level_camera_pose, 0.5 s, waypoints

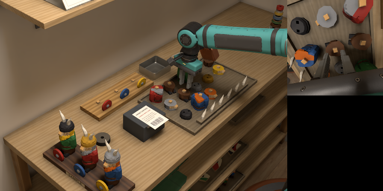R 201 961 1335, 0 100 0, -71 0 70, 28. Base. Camera 1043, 2 61 79, 100 -3 0
R550740584500600500429500570028 B500500500

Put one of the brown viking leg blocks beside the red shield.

R550748584
